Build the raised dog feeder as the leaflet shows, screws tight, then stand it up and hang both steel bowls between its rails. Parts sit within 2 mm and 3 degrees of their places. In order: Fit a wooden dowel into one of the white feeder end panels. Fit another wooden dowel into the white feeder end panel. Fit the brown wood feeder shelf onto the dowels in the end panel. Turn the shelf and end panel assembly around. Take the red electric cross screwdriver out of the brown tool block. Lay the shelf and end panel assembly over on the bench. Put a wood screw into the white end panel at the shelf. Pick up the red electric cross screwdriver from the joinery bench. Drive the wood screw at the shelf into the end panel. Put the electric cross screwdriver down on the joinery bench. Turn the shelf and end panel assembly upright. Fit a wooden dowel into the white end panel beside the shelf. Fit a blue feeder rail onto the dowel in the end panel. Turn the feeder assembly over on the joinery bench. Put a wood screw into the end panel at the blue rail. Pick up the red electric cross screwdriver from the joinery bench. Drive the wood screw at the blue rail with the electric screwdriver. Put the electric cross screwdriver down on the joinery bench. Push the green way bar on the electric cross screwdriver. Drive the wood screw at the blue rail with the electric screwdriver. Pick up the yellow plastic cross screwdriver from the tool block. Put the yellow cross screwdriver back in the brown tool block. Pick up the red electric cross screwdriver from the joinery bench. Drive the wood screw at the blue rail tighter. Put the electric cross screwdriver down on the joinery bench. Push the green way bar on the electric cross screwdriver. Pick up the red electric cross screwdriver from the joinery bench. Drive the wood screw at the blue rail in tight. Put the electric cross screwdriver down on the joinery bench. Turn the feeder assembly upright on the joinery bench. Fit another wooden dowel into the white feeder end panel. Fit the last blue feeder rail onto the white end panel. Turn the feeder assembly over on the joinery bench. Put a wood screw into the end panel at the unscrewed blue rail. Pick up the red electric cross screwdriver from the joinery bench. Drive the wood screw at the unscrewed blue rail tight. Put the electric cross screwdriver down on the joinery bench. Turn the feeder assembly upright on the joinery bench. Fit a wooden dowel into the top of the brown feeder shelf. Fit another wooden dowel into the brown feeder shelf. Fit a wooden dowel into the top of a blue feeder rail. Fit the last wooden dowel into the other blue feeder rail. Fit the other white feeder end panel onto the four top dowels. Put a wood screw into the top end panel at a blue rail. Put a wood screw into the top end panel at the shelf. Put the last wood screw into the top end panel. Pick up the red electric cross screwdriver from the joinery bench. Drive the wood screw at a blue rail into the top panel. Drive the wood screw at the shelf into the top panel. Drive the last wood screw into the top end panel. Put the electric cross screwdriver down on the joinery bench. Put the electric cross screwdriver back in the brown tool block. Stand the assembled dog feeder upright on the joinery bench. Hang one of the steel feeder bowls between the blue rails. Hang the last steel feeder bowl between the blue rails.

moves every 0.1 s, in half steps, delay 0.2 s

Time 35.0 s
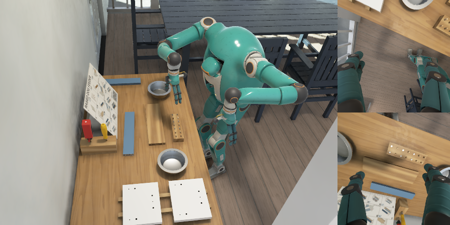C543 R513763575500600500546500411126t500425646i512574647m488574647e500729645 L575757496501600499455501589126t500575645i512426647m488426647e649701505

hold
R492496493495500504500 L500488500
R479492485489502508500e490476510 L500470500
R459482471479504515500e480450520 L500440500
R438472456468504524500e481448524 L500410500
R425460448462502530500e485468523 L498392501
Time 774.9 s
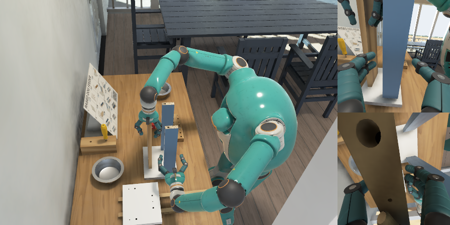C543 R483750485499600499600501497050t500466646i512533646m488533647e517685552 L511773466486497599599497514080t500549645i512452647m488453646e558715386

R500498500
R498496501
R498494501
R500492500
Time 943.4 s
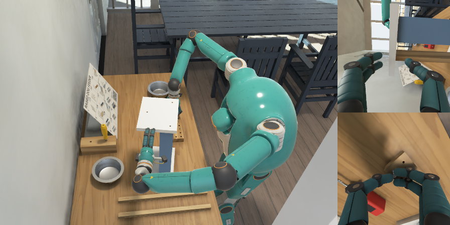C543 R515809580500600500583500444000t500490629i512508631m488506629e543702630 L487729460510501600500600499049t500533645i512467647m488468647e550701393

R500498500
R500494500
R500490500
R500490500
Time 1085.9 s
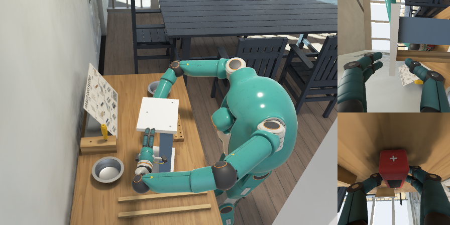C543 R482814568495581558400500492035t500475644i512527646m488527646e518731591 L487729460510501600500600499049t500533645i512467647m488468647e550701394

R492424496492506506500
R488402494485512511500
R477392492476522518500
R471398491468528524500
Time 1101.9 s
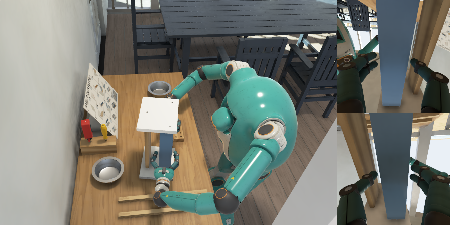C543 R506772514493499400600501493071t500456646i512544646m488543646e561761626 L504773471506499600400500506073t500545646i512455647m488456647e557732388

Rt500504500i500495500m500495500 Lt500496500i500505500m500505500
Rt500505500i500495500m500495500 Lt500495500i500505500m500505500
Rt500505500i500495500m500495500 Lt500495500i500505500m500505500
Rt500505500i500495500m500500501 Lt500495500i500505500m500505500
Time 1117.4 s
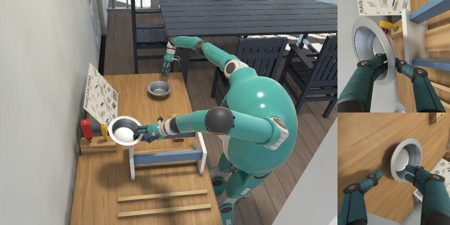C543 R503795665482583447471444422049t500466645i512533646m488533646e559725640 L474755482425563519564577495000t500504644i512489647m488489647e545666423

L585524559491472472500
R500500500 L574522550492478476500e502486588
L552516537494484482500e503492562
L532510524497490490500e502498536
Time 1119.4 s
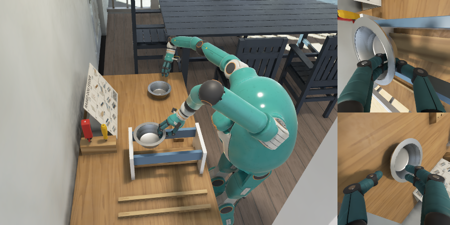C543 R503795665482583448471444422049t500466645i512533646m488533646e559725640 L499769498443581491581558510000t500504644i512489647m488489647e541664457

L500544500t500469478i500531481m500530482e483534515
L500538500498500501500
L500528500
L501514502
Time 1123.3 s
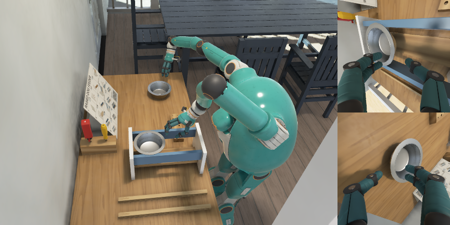C543 R503795665482583447471444422049t500466645i512533646m488533646e559725640 L512767500442581489580559510050t500534645i512467646m488467646e545660462

hold
hold
R496510498 L500486500
R492520496501500502500 L495466496502502499500
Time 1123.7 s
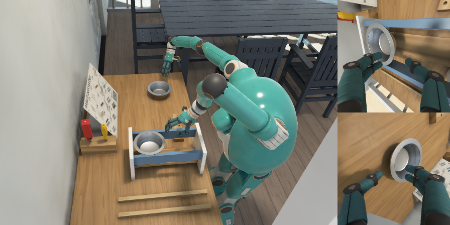C543 R503795665482583447471444422049t500466645i512533646m488533646e559725640 L512766501442580489580559510050t500534645i512467646m488467646e545660462

R488532491 L484442482500512497500
R485538486 L471428464502524496500e540454406
R487538482 L455424446502536493500
R490532483 L445428431502546493500
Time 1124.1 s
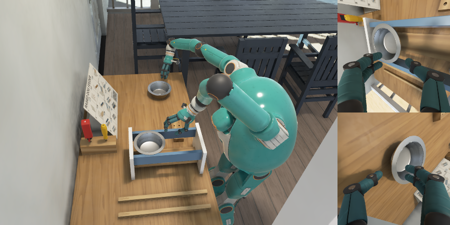C543 R501801663481583448472444422049t500466645i512533646m488533646e556731638 L509755497442582495582558503050t500534645i512467646m488467646e550653449

R494528485 L448442419501548494500
R494524485 L454456414500548497500
R495518489 L467476410501546502500e545542365
R495514494 L476492403501544504500e545562365
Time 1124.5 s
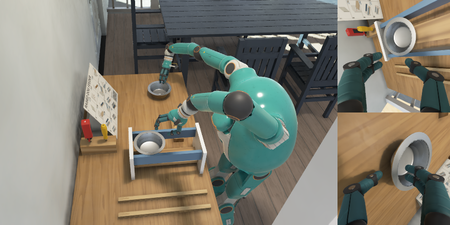C543 R499807660481583448472444422049t500466645i512533646m488533646e556733637 L499743483447584513581555480050t500534645i512467646m488467646e558651426

R498510494 L482504401501542504500e548578376
R498506494 L483506403499542506500e549590387
R499508496 L485508409499538506500e545588410
R499506498 L491506430499530506500e536564441
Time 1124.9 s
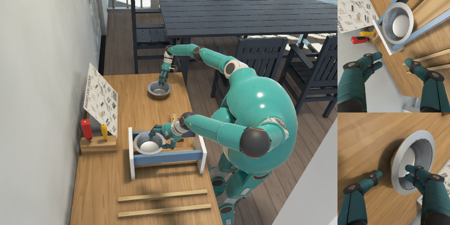C543 R498809658481583448472444422049t500466645i512533646m488533646e556734637 L494742463452582530569557456050t500534645i512467646m488467646e568663398

R497504500 L492500456499520506500
L497502480
L499502496
hold
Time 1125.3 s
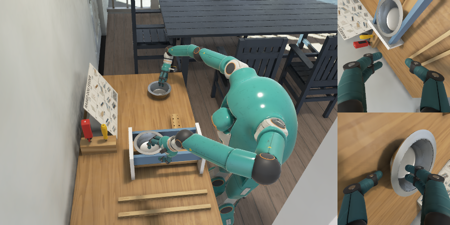C543 R498810658481583448472445422049t500466645i512533646m488533646e556734636 L493743449455580539558559444050t500534645i512467646m488467646e576677384

hold
Rt500504500i500496500m500495500
L500500500500502500500
Rt500504500i500496500
Rt500504500i500496500m500496500
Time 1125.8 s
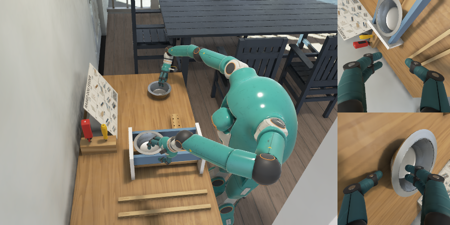C543 R498811658481583448472445422046t500468645i512531646m488531646e555735636 L493743450455581539558559444050t500534645i512467646m488467646e576677383

Rt500504500i500496500m500496500
Rt500504500i500496500m500496500
Rt500504500i500496500m500496500
Rt500504500i500496500m500496500
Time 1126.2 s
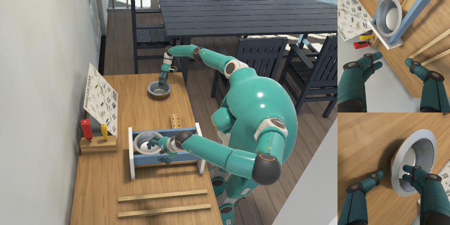C543 R498811658481583448472445422037t500472645i512527646m488526646e555734636 L493743449455581539557559443050t500534645i512467646m488467646e576677383

Rt500504500i500496500m500496500
Rt500504500i500496500m500496500
Rt500504500i500496500m500496500
Rt500504500i500496500m500496500
Rt500504500i500496500m500496500
Rt500504500i500496500m500496500
Rt500504500i500496500m500496500
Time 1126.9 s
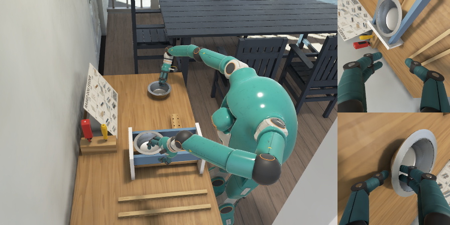C543 R498811658481583448472445422020t500481645i512519646m488518646e555734636 L493743449455581539557559443050t500534645i512467646m488467646e576677383

Rt500504500i500496500m500496500
Rt500504500i500496500m500496500
Rt500504500i500496500m500501500
Rt500504500i500496500m500501500
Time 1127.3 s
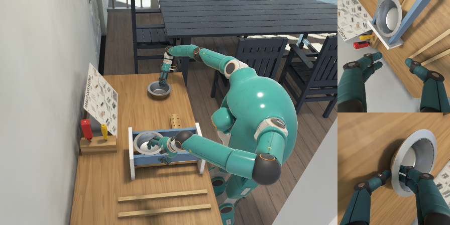C543 R498811658481583448472445422011t500486645i512514646m488514647e555734636 L493743449455581539557559443050t500534645i512467646m488467646e576677383

Rt500504500i500496500
Rt500504500i500501500
Rt500504500
Rt500501500i500498500m500499500
Rt500510495i500489496m500490497
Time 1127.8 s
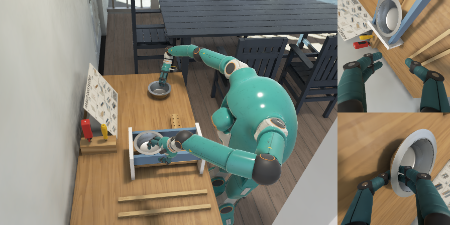C543 R498811658481583448472445422004t500492645i512512647m488514647e555734636 L493743449455581539557559443050t500534645i512467646m488467646e576677383

Rt500523486i500478490m500479491
Rt500532475i500470483m500472484
Rm500474486
Rt500530477m500474486
Rt500530478
Ri500471484
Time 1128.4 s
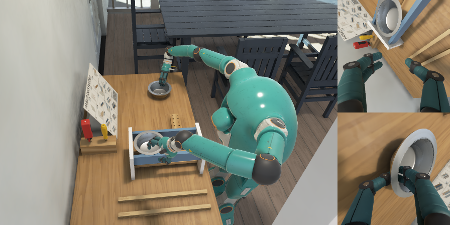C543 R498811658481583448472445422000t500496643i512509646m488510645e555735636 L493743450455581539557559443050t500534645i512467646m488467646e576677383

hold
R500496500
R500492500
R502482499
R502462499
R501442494
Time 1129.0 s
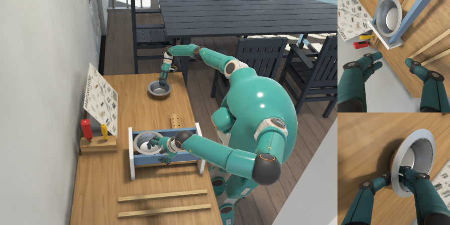C543 R498810658481583448472445422000t500496643i512509646m488510645e556734637 L493743450455581539557559443050t500534645i512467646m488467646e576677383

R498430477500492500500t500529479i500471483m500473485
R496428451499482498500
R492438419498472497500
R491448397496464495500
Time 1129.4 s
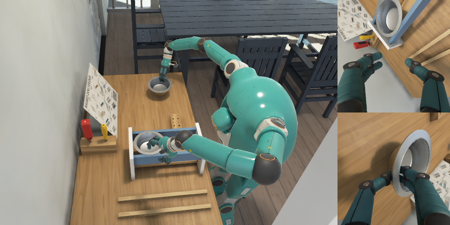C543 R498795652485584447476445420000t500496643i512509646m488510646e562718642 L493743450455581539557559443050t500534645i512467646m488467646e576677383

R490456385496460495500
R491458383496458495500e481474491
R491458383496458495500e476482488
R490456381498460497500e471490487
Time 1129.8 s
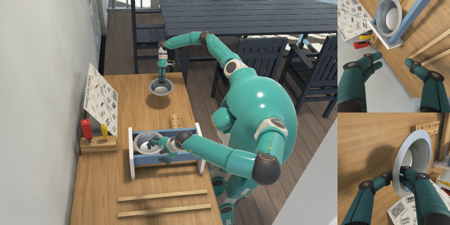C543 R497786632500583445495445417000t500496643i512509646m488510646e563710642 L493743449455581539557559443050t500534645i512467646m488467646e576677383

R492454382499464498500e475488486
R497454381500468500500
R501452383500472503500
R501452380498474504500
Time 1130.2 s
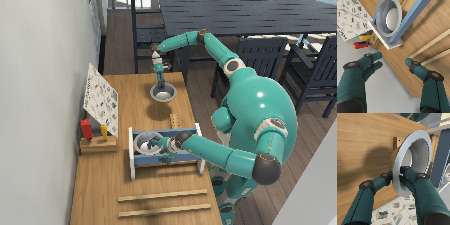C543 R496777606518583447518445419000t500496643i512509646m488510646e558707639 L493743450455581539557559443050t500534645i512467646m488467646e576677383

R501452383498474504500t500528480i500470482
R501452383500474503500
R501450380499476506500
R502452382499474506500
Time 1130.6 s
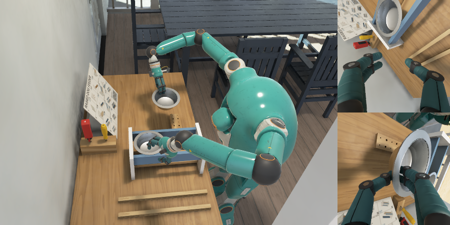C543 R496766581525584452536446424000t500496643i512509646m488510646e552705636 L493743450455581539557559443050t500534645i512467646m488467646e576677383

R505458385502474506500
R511464380503472508500e439492443
R521474380507468512500
R530482379512464516500
